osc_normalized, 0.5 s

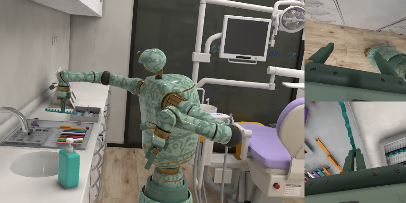R 570 -413 93, 0 0 -100, -41 -91 0, 7. L 304 444 82, 32 -12 -94, -34 -94 0, 110. Base. Camera 784 1687 600, -35 -92 -19, -94 34 9

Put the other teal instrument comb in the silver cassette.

[-0.336, -0.162, 0.007, 0.003, 0.000, -0.575, 1.00, 0.000, 0.000, 0.000, 0.000, 0.000, 0.000, -1.00, 0.000, 0.000, 0.000]
